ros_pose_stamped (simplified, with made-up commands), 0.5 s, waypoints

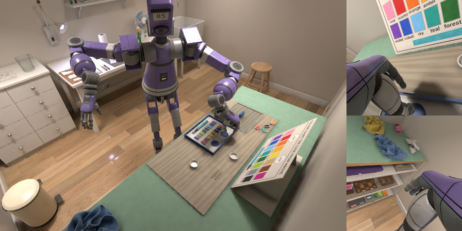R 312 -451 188, 0 0 -100, 91 -42 0, 96, tips 15 -12 123, 21 106 124, 4 106 125, -13 107 122. L 502 278 64, 0 -1 -100, -40 -92 1, 21, tips 15 -22 125, 15 -72 125, 7 -43 74, -10 -40 66. Base. Camera 1157 -237 854, -73 19 -65, 28 96 -3
right_pose: {position: {x: 0.3119, y: -0.4508, z: 0.1881}, orientation: {x: 0.844, y: 0.536, z: 0.001, w: 0.001}}
right_gripper: {position: 0.0960}
right_thumb: {thumb_x: 0.0150, thumb_y: -0.0121, thumb_z: 0.1230}
right_index: {index_x: 0.0211, index_y: 0.1057, index_z: 0.1242}
right_middle: {middle_x: 0.0040, middle_y: 0.1063, middle_z: 0.1253}
right_ring: {ring_x: -0.0125, ring_y: 0.1067, ring_z: 0.1216}
left_pose: {position: {x: 0.5017, y: 0.2781, z: 0.0643}, orientation: {x: 0.979, y: -0.202, z: 0.000, w: 0.005}}
left_gripper: {position: 0.0206}
left_thumb: {thumb_x: 0.0149, thumb_y: -0.0220, thumb_z: 0.1247}
left_index: {index_x: 0.0154, index_y: -0.0720, index_z: 0.1253}
left_middle: {middle_x: 0.0066, middle_y: -0.0432, middle_z: 0.0738}
left_ring: {ring_x: -0.0099, ring_y: -0.0402, ring_z: 0.0659}
base: {forward: 0.0000, left: 0.0000, turn_left: 0.000}

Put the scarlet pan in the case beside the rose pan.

right_pose: {position: {x: 0.3118, y: -0.4509, z: 0.1875}, orientation: {x: 0.844, y: 0.536, z: 0.001, w: 0.000}}
right_thumb: {thumb_x: 0.0149, thumb_y: -0.0120, thumb_z: 0.1231}
right_index: {index_x: 0.0211, index_y: 0.1056, index_z: 0.1242}
right_ring: {ring_x: -0.0126, ring_y: 0.1067, ring_z: 0.1216}
left_pose: {position: {x: 0.4960, y: 0.4464, z: 0.0631}, orientation: {x: 0.997, y: 0.078, z: 0.002, w: 0.000}}
left_gripper: {position: 0.0205}
left_thumb: {thumb_x: 0.0156, thumb_y: -0.0221, thumb_z: 0.1247}
left_index: {index_x: 0.0154, index_y: -0.0721, index_z: 0.1253}
left_middle: {middle_x: 0.0066, middle_y: -0.0432, middle_z: 0.0736}
left_ring: {ring_x: -0.0099, ring_y: -0.0402, ring_z: 0.0652}
